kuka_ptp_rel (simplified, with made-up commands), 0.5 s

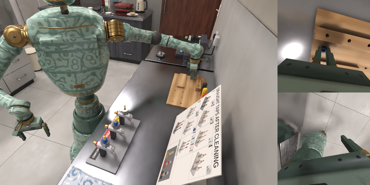R joints 18 47 -45 116 77 -109 84, 327 -250 822, 0 0 -100, 0 -100 0, 110. L joints 130 121 -120 61 101 -92 31, 96 786 926, 4 8 -100, 85 -53 -1, 16. Torso joints 391. Base. Camera 987 142 1561, -76 20 -61, 24 97 2

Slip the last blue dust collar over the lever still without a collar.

L: PTP_REL {A1 -1.69, A2 -0.01, A3 2.83, A4 1.38, A5 0.85, A6 -2.34, A7 1.46}
L: GRIP(10.9)
